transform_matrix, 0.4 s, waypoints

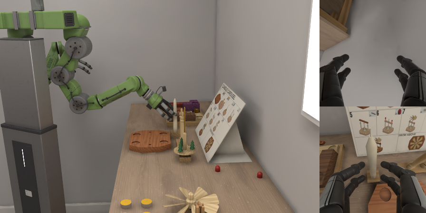R 270 -617 119, 31 -68 -67, -91 -42 0, 35, tips 19 -25 147, 18 26 146, -18 26 147, -18 -26 146. L 515 166 273, 76 -6 -65, 8 100 0, 112, tips 18 64 147, 18 -64 147, -18 -64 147, -18 64 146. Base. Camera -1238 -1343 638, 85 45 -27, 46 -89 -2
right matrix: 0.277 -0.908 0.313 0.270 -0.607 -0.418 -0.676 -0.617 0.745 -0.003 -0.667 0.119; gripper: 0.035; thumb: 0.019 -0.025 0.147; index: 0.018 0.026 0.146; middle: -0.018 0.026 0.147; ring: -0.018 -0.026 0.146
left matrix: -0.643 0.080 0.762 0.515 0.050 0.997 -0.063 0.166 -0.764 -0.003 -0.645 0.273; gripper: 0.112; thumb: 0.018 0.064 0.147; index: 0.018 -0.064 0.147; middle: -0.018 -0.064 0.147; ring: -0.018 0.064 0.146
base: 0.000 0.000 0.000

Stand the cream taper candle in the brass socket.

right matrix: 0.283 -0.910 0.303 0.270 -0.609 -0.415 -0.676 -0.617 0.741 0.007 -0.672 0.120; gripper: 0.022; thumb: 0.019 -0.016 0.147; index: 0.018 0.020 0.146; middle: -0.018 0.019 0.147; ring: -0.018 -0.020 0.146
left matrix: -0.645 0.077 0.760 0.514 0.043 0.997 -0.064 0.166 -0.763 -0.008 -0.646 0.273
base: 0.000 0.000 0.001
